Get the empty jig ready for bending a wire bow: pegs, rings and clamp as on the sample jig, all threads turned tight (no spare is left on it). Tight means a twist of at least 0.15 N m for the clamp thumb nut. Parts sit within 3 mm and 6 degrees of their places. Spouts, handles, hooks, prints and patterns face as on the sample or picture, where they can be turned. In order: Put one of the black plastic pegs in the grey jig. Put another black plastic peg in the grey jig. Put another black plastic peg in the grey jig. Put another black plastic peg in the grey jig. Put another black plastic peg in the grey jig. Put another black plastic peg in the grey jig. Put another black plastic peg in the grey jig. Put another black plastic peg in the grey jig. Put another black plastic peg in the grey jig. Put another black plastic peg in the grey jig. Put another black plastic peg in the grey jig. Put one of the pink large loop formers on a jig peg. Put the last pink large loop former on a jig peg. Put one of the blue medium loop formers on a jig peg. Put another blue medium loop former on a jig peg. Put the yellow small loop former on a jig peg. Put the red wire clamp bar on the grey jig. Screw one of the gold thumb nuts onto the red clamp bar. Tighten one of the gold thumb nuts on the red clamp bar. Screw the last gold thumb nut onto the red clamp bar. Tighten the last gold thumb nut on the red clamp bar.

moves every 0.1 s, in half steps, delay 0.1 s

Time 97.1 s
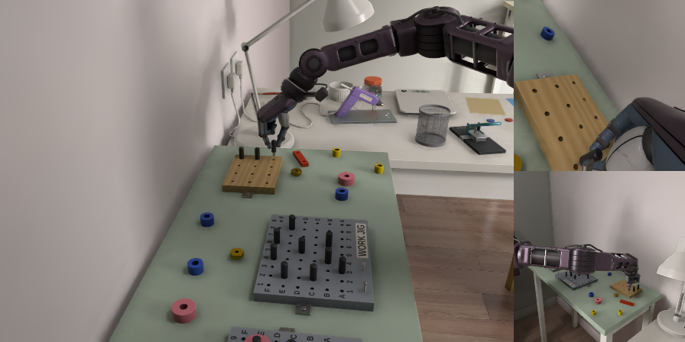C528 R507617508500600500403500476001t512529604i514548605m506536558r492534552l483533548e594558510

R520468417m500500497r500500498l500500498
R526486398e519474504
R527494392m500500497r500500498l500500498e506476499
R529498390e498480496
R527500388e491486495
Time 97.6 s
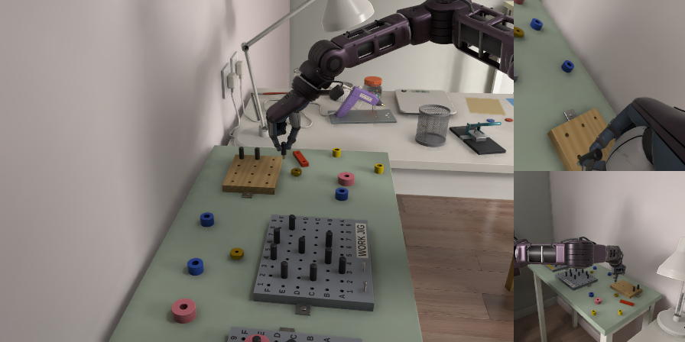C528 R513613485500600501403500476001t512529604i514547605m506536554r492534550l482533545e597552511

R527498390m500501499r500501498l500501499e483490492
R527500390e476486489
R527500390
R527500388
R527500390
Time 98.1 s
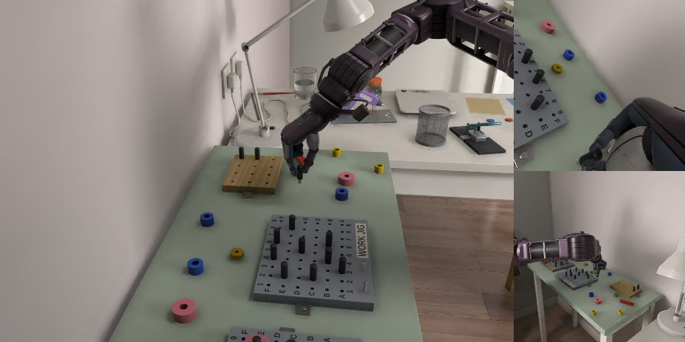C528 R520613458500600501403500476001t512529604i514547605m506537553r492535548l482534544e590549507

R527504394
R523520409r499501499l500501499
R517538427
R511546456e466524482
R506540481e480520488
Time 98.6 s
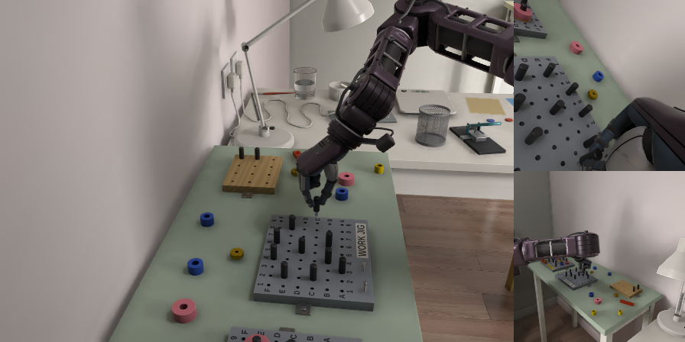C528 R525619437500600500403500476001t512529604i514547605m506537553r491536547l482534543e577552500

R501524496
R502510500
hold
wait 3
R498500498
R498502498
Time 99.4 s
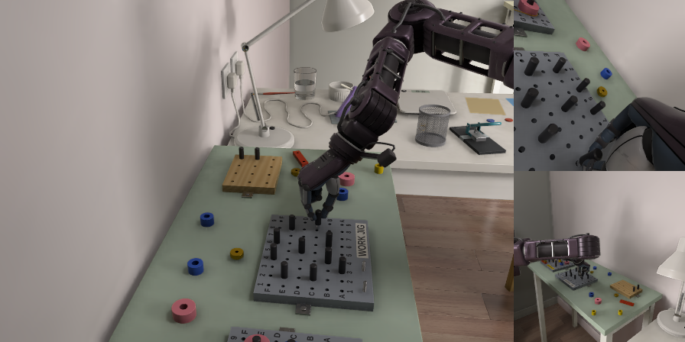C528 R525623437500600500403500476001t512529604i514547605m506537553r491536547l482534543e576554500

R500506496
R502508498
R502510498
R502510498
R500510498
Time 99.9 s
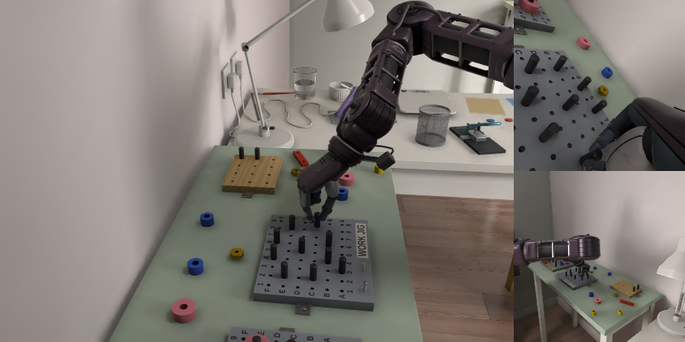C528 R525624437500600500403500476001t512529604i514547605m506537553r491536547l482534543e576555499

R500508498t501506498i500495498
Rt501500500i500499500
R502502498t500498500i500502500
Rt500496500i500504500
Rt500496500i500504500
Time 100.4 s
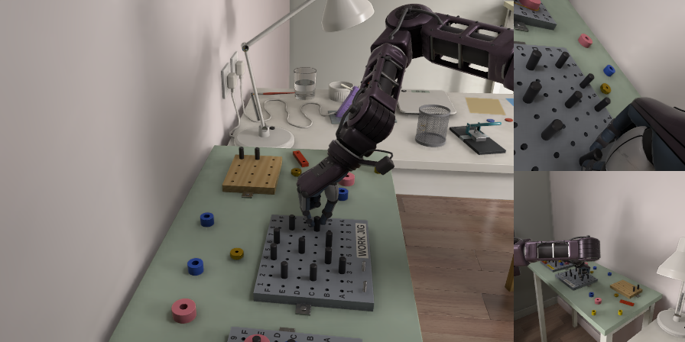C528 R524626437500600500403500476004t513527604i513549605m506537553r491536547l482534543e575557499

hold
Rt500499500i499503500m500500502r500500501l500500502
Ri499503500m500499506r500499505l500499503
Rm500499504l500499505
Rr500499503
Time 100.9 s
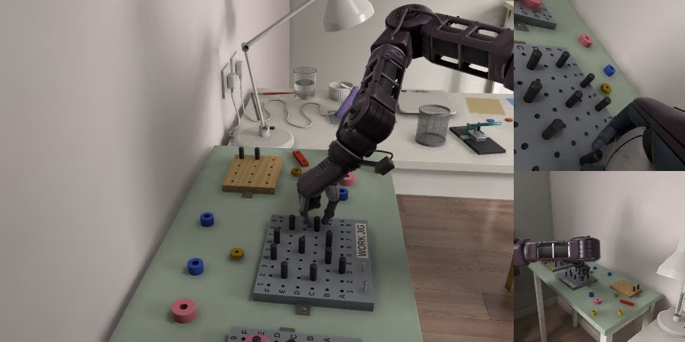C528 R524626437500600500403500476009t512524604i513554605m506537557r491535550l482534545e575557499

Rm499499503r500500502
Rr500500502l501500501
Rl501500501
R500496498m500500502r500500502
R502480498l500500501
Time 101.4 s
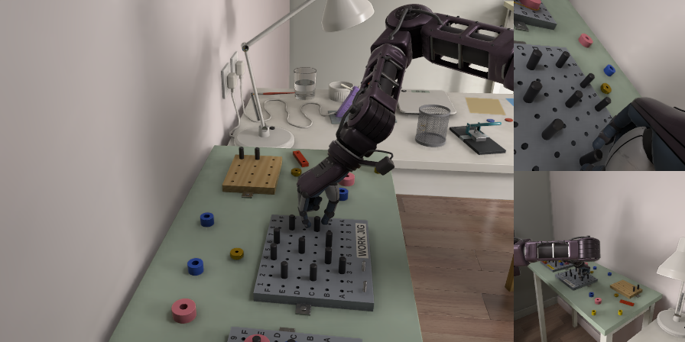C528 R524626437500600500403500476009t512524604i513556605m505535560r491534554l482533549e575556499

R500464500t500499501i500501500m500501501
R496454515m500501501
R488454536t500499500r500499501
R476468565m500501501
R467484593e550484528
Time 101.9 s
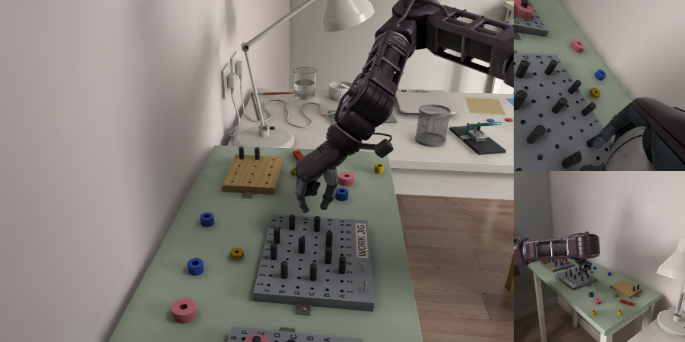C528 R523617442500600500403500476011t512523605i513557606m505536562r491534555l482533549e581551503

R461496608
R459498610
R461500610e533520520
R461498610
R461500610
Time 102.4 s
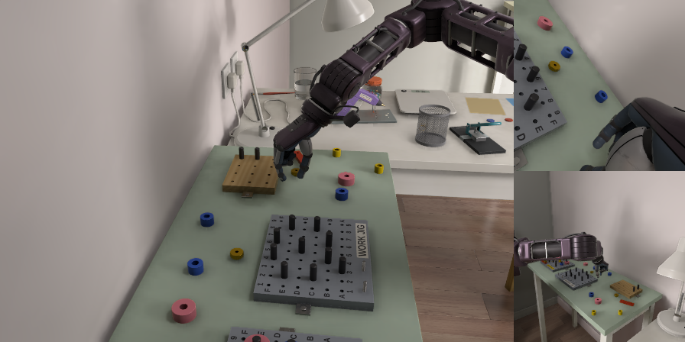C528 R513616469500600500403500476011t512523604i513557606m505537562r491534556l482533549e591552508

R461498610
R461498608
R461500608
R461500608
R464504603
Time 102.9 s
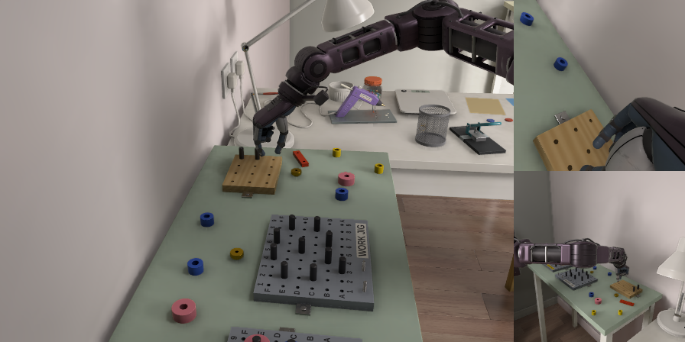C528 R503616497500600499403500476011t512523604i513557606m505537562r491534556l482533549e589558508

R472518580
R482536551
R493542523
R499540506
R502524500
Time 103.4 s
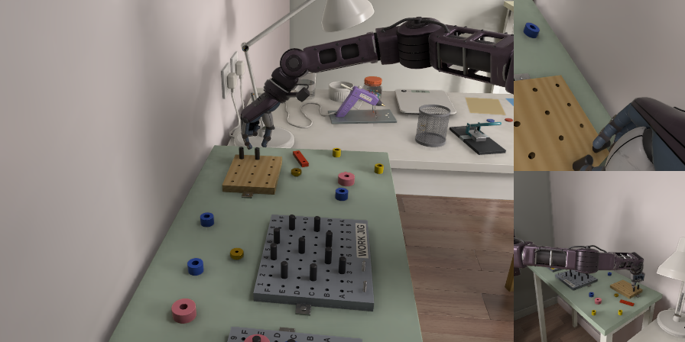C528 R498623512500600500403500476011t512523604i513557606m505537562r491534556l482533549e582565504

hold
hold
hold
R502500498t500505500i500494500l501499501
hold
Ri500494500
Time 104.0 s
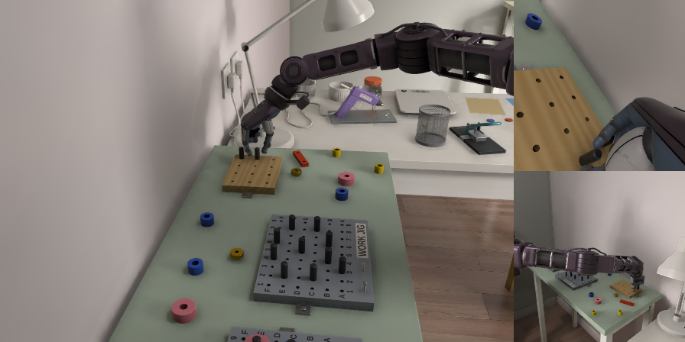C528 R498626512500600500403500476008t512525604i513554606m505537562r491533556l482533550e582566504

Rt500504500i501493500
Rt500504500i501494500
Rt500504500i501494500
Rt501503499i501494498l500500499
R502498498t501508497i502490496m500500498r500500498l500500498
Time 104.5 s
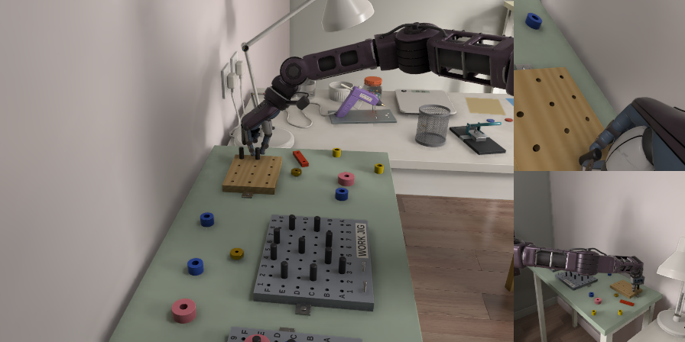C528 R498626512500600500403500476002t512528605i513549607m505537562r491533556l482532550e582566504

R502484498t501512495i502487494m500500497e500488502
R503464496500498500500r500500497l501500498e502476504
R508440483500494500500t502513496m500500497l501500498
R518432466500488500500i502488496r500500498
R532448436500484500500m500500497r500500498l500500498
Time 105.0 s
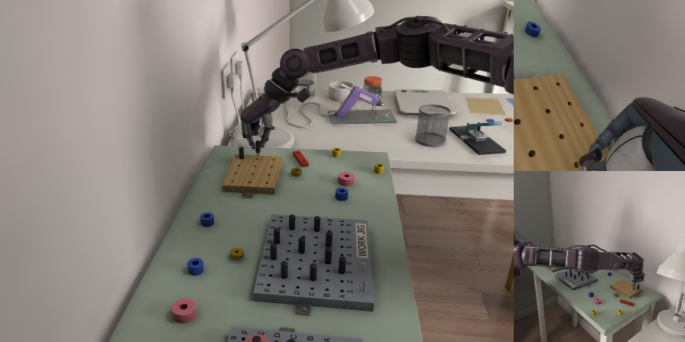C528 R498618510500600500404500474001t512529604i513547605m505537559r491533553l483533547e585560506

R545472410500482500500
R554490395500482500500i502487495m500500497r500500498l500500498
R557498388500480500500e534482514
R557500386498480498500m500500498r500500498l501501498
R557500386498480498500
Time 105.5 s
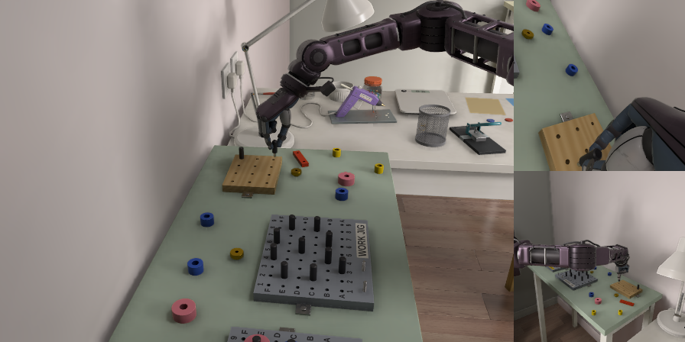C528 R510613487500600501409500459001t512529604i513547606m505537555r492533550l482533545e595555510

R555500391500482498500m500501498r500501498l500501499
R555498389500480500500
R555500389498480500500e496488497
R555500389498480500500
R557500388500480498500
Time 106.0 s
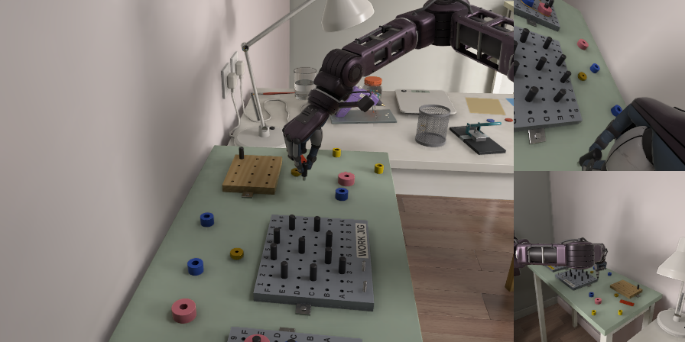C528 R522613463500600501416500446001t512529604i513547606m505538553r492534548l482534544e596553510

R555502390500482498500
R549518403500482500500
R539534421498484500500
R524546451498488500500
R511546478498492498500
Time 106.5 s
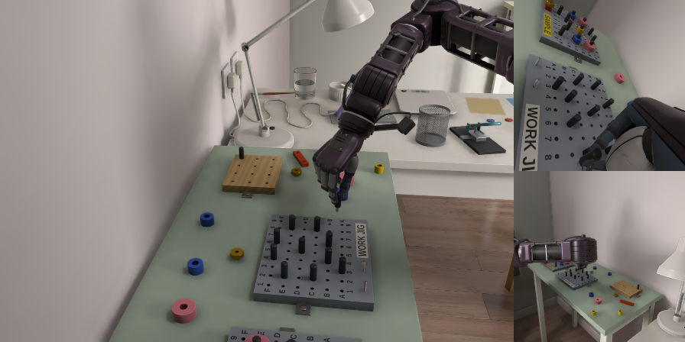C528 R535617437500600500426500432001t512529604i513547606m505538553r492534548l482534544e586555506

R505530493
R502510498
hold
hold
hold
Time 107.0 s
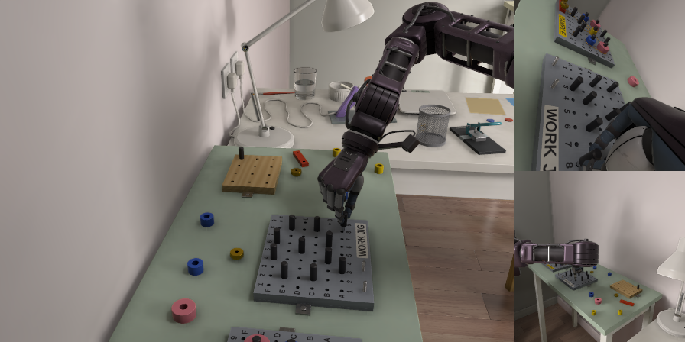C528 R536622435500600500428500431001t512529604i513547606m505538553r492534548l482534544e585557506

hold
R500500500
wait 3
R500500498
R500502496
R500504496t503513496r500501499l500501499
R500506496
R500508498
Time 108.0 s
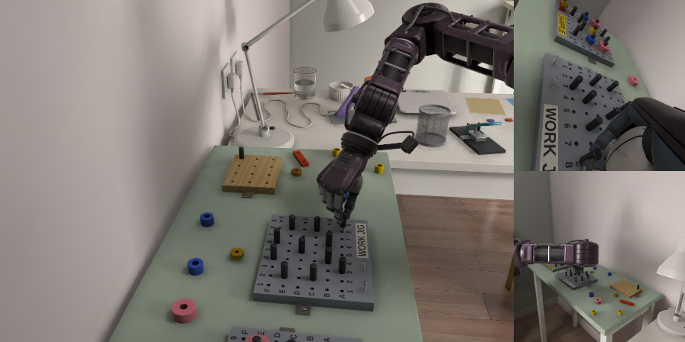C528 R536623435501600500428500431001t513529604i513547606m505538553r492534548l482535543e585557506

R500510498
R502510498
R502510498r500501500
R502508498t501506498i501494498
Rt500499500i500499500r500499500
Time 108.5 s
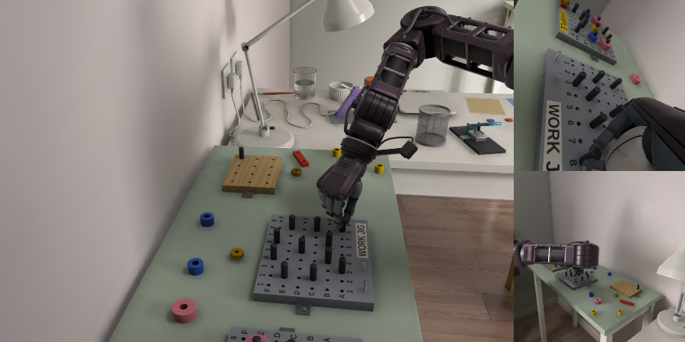C528 R536626435500600500428500431001t513529604i513547606m505538553r492535547l482535543e585559506

Rt500498500i500502500r500499500
R500500498t500496500i499504500
Rt500494500i499508499m500500502r500500502l500500501e498494498
Rm500499505r500500503l500499504
Rt500499500i500504500m500499504
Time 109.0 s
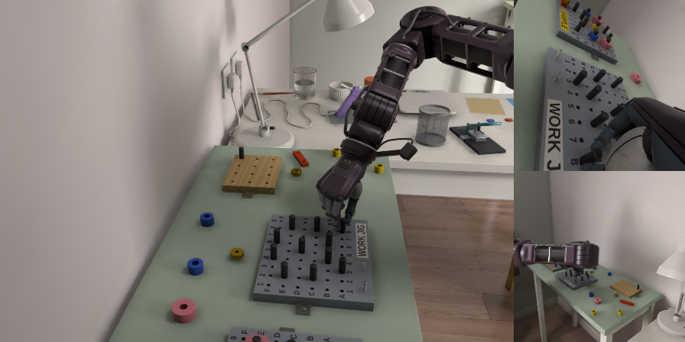C528 R536626435500600500428500431011t512522604i513554605m505538555r492534549l482534544e584558505

Ri500501500m500499506r500499505l501498503
Rl501499503
Rm500500504
Rr500500502
Rl500500501
Rm500500501l500500501
